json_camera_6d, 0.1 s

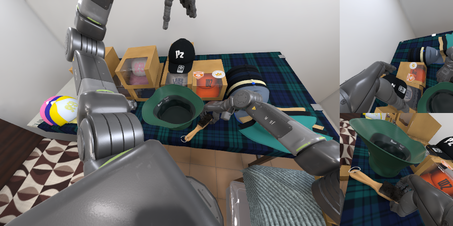R 197 36 611, -1 68 73, -68 -54 50, 35, tips 16 27 123, 21 75 125, 4 80 124, -12 80 122, -27 81 109. L 33 -311 388, 13 58 81, -80 54 -26, 96, tips 15 12 123, 21 -106 124, 4 -106 125, -13 -107 122, -28 -104 102. Camera 557, -13 -58 -81
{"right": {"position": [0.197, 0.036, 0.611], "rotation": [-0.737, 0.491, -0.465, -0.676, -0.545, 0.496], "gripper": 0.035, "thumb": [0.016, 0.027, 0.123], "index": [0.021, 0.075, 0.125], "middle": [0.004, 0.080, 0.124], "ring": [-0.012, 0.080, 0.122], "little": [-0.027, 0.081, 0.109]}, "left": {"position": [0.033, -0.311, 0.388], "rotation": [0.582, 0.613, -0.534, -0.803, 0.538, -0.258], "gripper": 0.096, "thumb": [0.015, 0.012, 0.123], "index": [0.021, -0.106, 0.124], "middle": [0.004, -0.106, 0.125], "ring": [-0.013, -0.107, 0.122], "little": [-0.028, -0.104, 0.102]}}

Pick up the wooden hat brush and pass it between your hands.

{"right": {"position": [0.197, 0.036, 0.611], "rotation": [-0.737, 0.491, -0.465, -0.676, -0.545, 0.495], "gripper": 0.021, "thumb": [0.015, 0.016, 0.125], "index": [0.021, 0.077, 0.126], "middle": [0.004, 0.078, 0.125], "ring": [-0.012, 0.078, 0.122], "little": [-0.028, 0.080, 0.110]}, "left": {"position": [0.033, -0.311, 0.388], "rotation": [0.582, 0.614, -0.533, -0.803, 0.538, -0.257], "gripper": 0.096, "thumb": [0.015, 0.012, 0.123], "index": [0.021, -0.106, 0.124], "middle": [0.004, -0.106, 0.125], "ring": [-0.013, -0.107, 0.122], "little": [-0.028, -0.104, 0.102]}}
